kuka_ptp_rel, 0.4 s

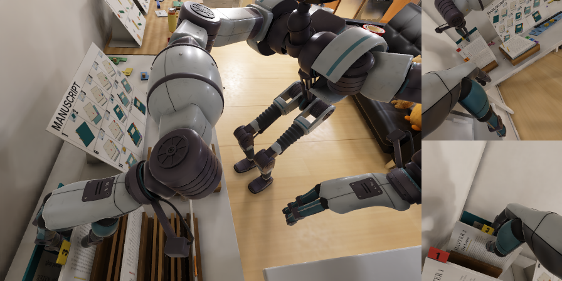R joints 138 -16 -99 51 -136 84 -82, 953 305 221, 43 -4 -90, 81 -41 41, 15, tips 21 40 153, 30 76 154, 6 76 154. L joints 95 117 -56 132 107 -49 -5, 475 479 156, 0 0 -100, -92 39 0, 119, tips 22 14 152, 30 -130 154, 6 -130 154. Torso joints 283. Base. Camera 820 481 614, -37 -52 -77, -86 50 8

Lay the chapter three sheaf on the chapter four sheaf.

R: PTP_REL {A1 -0.04, A2 -0.02, A3 -0.04, A4 0.03, A5 -0.02, A6 0.01, A7 0.06}
R: GRIP(8.2)
R: SET_thumb({thumb_x -0.1, thumb_y 4.2, thumb_z 0.0})
R: SET_index({index_x 0.3, index_y -3.4, index_z 0.0})
R: SET_middle({middle_x -0.1, middle_y -4.3, middle_z -0.7})
